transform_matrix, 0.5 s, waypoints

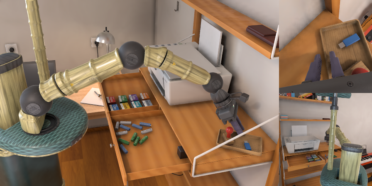R 720 391 1087, 56 11 -82, 20 -98 0, 20. Camera 885 -619 1798, -45 74 -50, 85 52 0
matrix: 0.804 0.198 0.561 0.720 0.161 -0.980 0.115 0.391 0.572 -0.002 -0.820 1.087; gripper: 0.020

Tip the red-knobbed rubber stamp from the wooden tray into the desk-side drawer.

matrix: 0.804 0.198 0.561 0.719 0.161 -0.980 0.115 0.391 0.573 -0.002 -0.820 1.078
